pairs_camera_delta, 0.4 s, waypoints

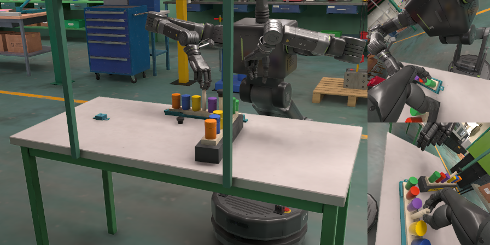R 87 -156 1894, 3 94 34, 44 29 -85, 9, tips 14 34 124, 25 58 126, 7 58 125, -10 42 57, -21 41 52. L 302 -180 1753, 3 94 33, 41 29 -86, 60, tips 15 -9 125, 24 -84 125, 6 -84 125, -10 -40 66, -22 -39 59. Base. Camera 632, -3 -94 -34

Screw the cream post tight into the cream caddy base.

R: position x=+1 y=+0 z=+0 rotation rx=+1.1 ry=+35.6 rz=+12.6 grip=-9 thumb thumb_x=+5 thumb_y=+19 thumb_z=-7 index index_x=-2 index_y=-10 index_z=-4 middle middle_x=-1 middle_y=-7 middle_z=-4 ring ring_x=-1 ring_y=+1 ring_z=-1 little little_x=+0 little_y=+0 little_z=+0 | L: position x=+0 y=+0 z=+0 rotation rx=+0.1 ry=+0.0 rz=+0.1 grip=+1 thumb thumb_x=+0 thumb_y=+0 thumb_z=+0 index index_x=+0 index_y=+0 index_z=+0 middle middle_x=+0 middle_y=+0 middle_z=+0 ring ring_x=+0 ring_y=+0 ring_z=-1 little little_x=+1 little_y=+0 little_z=+0 | base forward=+0 left=+0 turn_left=+0.0
